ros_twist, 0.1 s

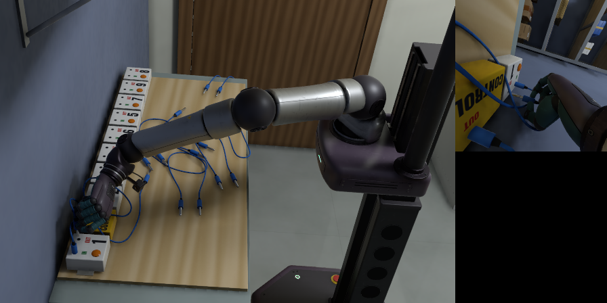R 763 308 114, 81 39 -44, -43 90 0, 2, tips 18 34 106, 18 57 108, 7 45 62, -10 43 56, -22 42 51. Base. Camera 439 1262 1111, -2 -79 -61, -100 -3 7

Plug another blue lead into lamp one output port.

twist: {linear: {x: 0.005, y: 0.003, z: -0.014}, angular: {x: 0.17, y: 0.08, z: 0.00}}
gripper: {position: 0.000}
thumb: {thumb_x: 0.000, thumb_y: 0.000, thumb_z: 0.000}
index: {index_x: 0.000, index_y: 0.000, index_z: 0.000}
middle: {middle_x: 0.000, middle_y: 0.000, middle_z: 0.000}
ring: {ring_x: 0.000, ring_y: 0.000, ring_z: 0.000}
little: {little_x: 0.000, little_y: 0.000, little_z: 0.000}
cmd_vel: {linear: {x: 0.000, y: 0.000}, angular: {z: 0.00}}
